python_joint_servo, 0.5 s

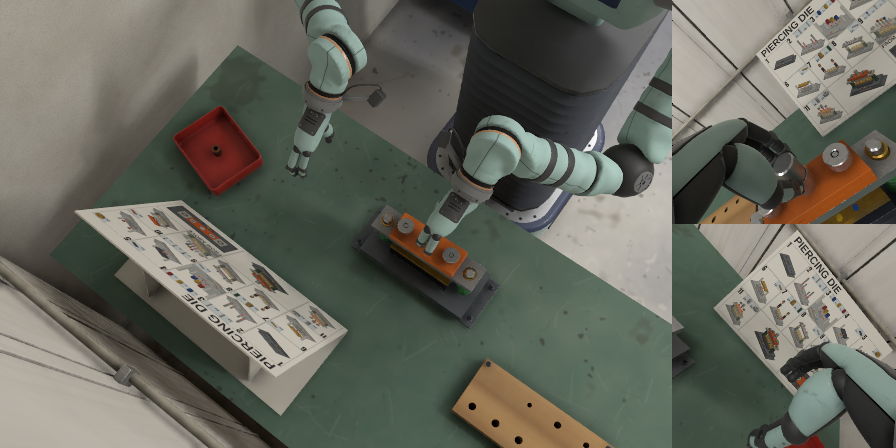R joints 64 44 -34 95 76 -108 80, 603 -179 183, 0 0 -100, 100 1 0, 66, tips 12 0 104, 18 79 105, 3 78 106. L joints 55 15 -24 96 44 -113 84, 602 61 165, 18 -9 -98, -98 -10 -17, 15, tips 11 -25 104, 19 -55 105, 3 -52 105. Torso joints 244. Base. Camera 957 218 1303, -23 -25 -94, -60 79 -6
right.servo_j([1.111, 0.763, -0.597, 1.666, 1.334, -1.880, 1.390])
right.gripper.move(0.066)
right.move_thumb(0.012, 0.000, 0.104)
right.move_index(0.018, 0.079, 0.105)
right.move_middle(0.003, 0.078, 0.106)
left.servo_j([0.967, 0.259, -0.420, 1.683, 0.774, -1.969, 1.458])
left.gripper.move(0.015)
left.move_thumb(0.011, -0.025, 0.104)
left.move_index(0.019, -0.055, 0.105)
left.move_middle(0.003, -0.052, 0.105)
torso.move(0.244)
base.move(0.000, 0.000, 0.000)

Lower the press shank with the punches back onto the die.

right.servo_j([1.110, 0.765, -0.597, 1.673, 1.337, -1.884, 1.395])
right.move_index(0.018, 0.079, 0.106)
right.move_middle(0.003, 0.079, 0.106)
left.servo_j([0.973, 0.253, -0.404, 1.695, 0.790, -2.004, 1.464])
left.gripper.move(0.001)
left.move_thumb(0.016, -0.050, 0.094)
left.move_index(0.017, -0.038, 0.099)
left.move_middle(0.004, -0.044, 0.101)
